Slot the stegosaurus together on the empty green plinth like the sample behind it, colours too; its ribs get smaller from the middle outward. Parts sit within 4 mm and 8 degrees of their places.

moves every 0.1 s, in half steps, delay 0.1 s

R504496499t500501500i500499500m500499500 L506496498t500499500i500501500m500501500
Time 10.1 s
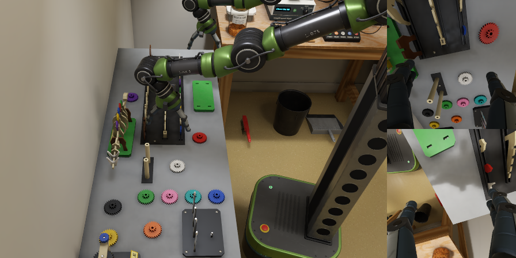C546 R526742610500600500404500527126t500425646i512574647m488574647e585656587 L488742484500600500596500473126t500575645i512426647m488426647e549650472

R499500513508514504500t500509500i500491500m500491500 L508508501508498501500t500495500i500505500m500505500
R488502535521536512500t500512500i500488500m500488500 L512524506522492507500i500505500m500505500
R483504556533558518500t500511500i500489500m500489500 L517538510533488511500t500495500i500505500m500505500
R483502569540572521500t500510499i500490499m500490499 L519540513539484514500t500495500i500504500m500504500
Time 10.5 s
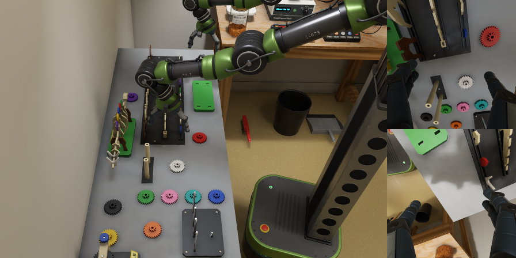C546 R523743615496599509409492541108t500436646i512562647m488562647e587657587 L489745486498600509597504477121t500570646i512431647m488431647e552656469

R486500569540578521500t500511500i500489500m500489500 L518534514543484516500t500495500i500505500m500505500
R490498569537582520500t500511500i500489500m500489500 L518526514543482516500t500496500i500504500m500504500
R495496565531584520500t500512500i500488500m500488500 L515518514543482519500t500496500i500504500m500504500
R500494559527586520500t500511500i500489500m500489500 L514514512541480520500t500496500i500504500m500504500
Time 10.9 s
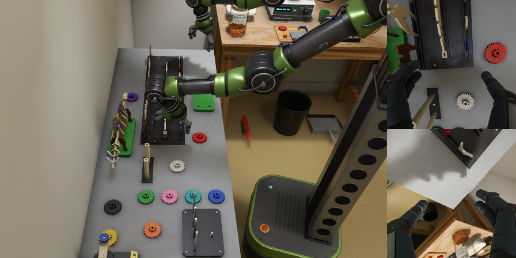C546 R521743627495594533438471573083t500449646i512549647m488549647e589659589 L491751489487594532598517489110t500564646i512437647m488437647e563667463

R507492551521588519500t500511500i500489500m500489500 L513510511541480520500t500496500i500504500m500504500
R511492546518590519500t500511500i500488500m500488500 L514504510541480520500t500496500i500504500m500504500
R515492538516590518500t500512500i500488500m500488500 L515498507540480521500t500496500i500504500m500504500
R516492533511590519500t500512500i500488500m500488500 L515494504539480524500t500496500i500504500m500504500
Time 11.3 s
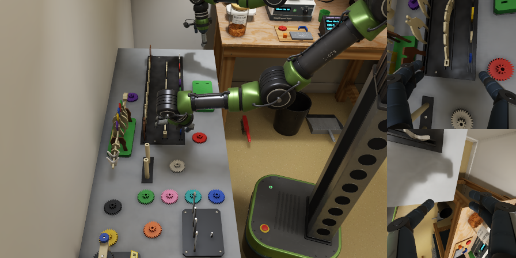C546 R522742636505590544485457589056t500463646i512536647m488536647e592661591 L493752491472582550595529506101t500559646i512442647m488442647e575676458

R517494524508590519500t500512500i500488500m500488500 L514488500537478525500t500496500i500504500m500504500
R516494518503590518500t500506499i500495499m500495499 L516484498537478525500t500496500i500504500m500504500
R514496510498592518500t500517495i500486497m500486497 L517480496536476523500t500496500i500504500m500504500
R511494505494592519500t500506499i500496499m500496499 L519476492536476523500t500496500i500504500m500504500
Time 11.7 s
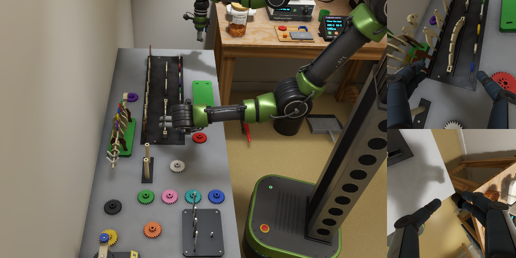C546 R524741640518590540535456582032t500475645i512525646m488525646e595663592 L494749491454565561589539525091t500555646i512446647m488446647e588683454

R508496497490590520500t500514495i500489497m500489497 L518472487535474524500t500496500i500504500m500504500
R503494493487590519500t500494502i500503501m500503501 L520468483533474526500t500496500i500505500m500505500
R499494488482588520500 L522462479533474526500t500496500i500505500m500505500
R492492486481588521500 L525454477533474526500t500496500i500505500m500505500
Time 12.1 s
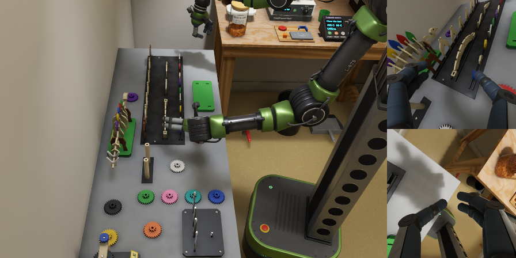C546 R525740639525594522577467555025t500479644i512521646m488521646e598665593 L497744489437546563578544545082t500550646i512451647m488451647e601687453

R484490482476586522500i500503501m500503501 L527446473531472527500t500496500i500505500m500505500
R479486481472586523500 L528438470531472527500t500496500i500505500m500505500
R474482481469582522500 L530430466531470527500t500496500i500505500m500505500
R470478482467576523500 L534422461531470527500t500496500i500505500m500505500
